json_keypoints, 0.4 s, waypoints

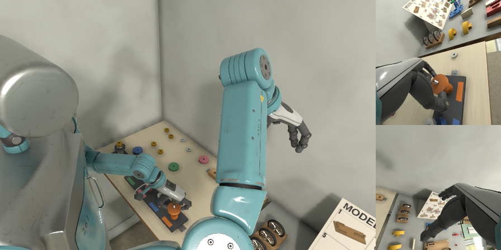R 552 -30 1295, 0 0 -100, 100 0 0, 96, tips 15 -12 123, 21 106 124, 4 106 125. L 366 172 852, 0 0 -100, -96 29 0, 30, tips 16 -17 107, 16 -78 108, 6 -45 63. Base. Camera 261 -415 1670, 19 79 -59, 98 -22 3
{"right": {"points": [552.7, -29.7, 1415.0, 494.5, -29.7, 1295.1, 610.5, -29.8, 1294.9], "thumb": [15.0, -12.0, 123.1], "index": [21.2, 105.6, 124.3], "middle": [4.0, 106.3, 125.3]}, "left": {"points": [365.7, 172.2, 972.0, 342.0, 179.3, 852.0, 389.4, 164.9, 852.0], "thumb": [16.3, -16.8, 107.2], "index": [15.9, -77.6, 108.1], "middle": [6.4, -45.0, 62.8]}, "base": [0.0, 0.0, 0.000]}

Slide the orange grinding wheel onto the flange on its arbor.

{"left": {"points": [361.9, 185.5, 1003.8, 335.1, 193.7, 883.8, 388.8, 177.2, 883.9], "thumb": [14.6, -11.6, 111.8], "index": [14.8, -81.7, 112.2], "middle": [6.4, -44.0, 67.8]}, "base": [0.1, 0.0, 0.000]}
